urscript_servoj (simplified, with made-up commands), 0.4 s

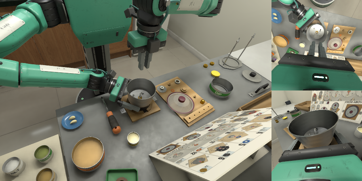R joints 92 38 -120 124 -23 -38 -69, 558 2 49, 63 73 -26, 76 -65 -1, 110. L joints 104 17 -83 91 104 -101 76, 558 2 227, 0 0 -100, -1 100 0, 13. Torso joints 542. Base. Camera 906 -230 550, -58 35 -74, 46 89 6
right: servoj([1.6051, 0.6660, -2.0934, 2.1597, -0.3962, -0.6656, -1.2038])
right: rq_move(0)
left: servoj([1.8222, 0.3000, -1.4426, 1.5807, 1.8169, -1.7644, 1.3317])
left: rq_move(226)
set_torso([0.542])
set_base([0.000, 0.000, 0.0000])

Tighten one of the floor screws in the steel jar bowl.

right: servoj([1.6265, 0.7310, -2.1092, 2.2270, -0.3995, -0.6645, -1.2208])
set_base([0.000, 0.000, 0.0001])
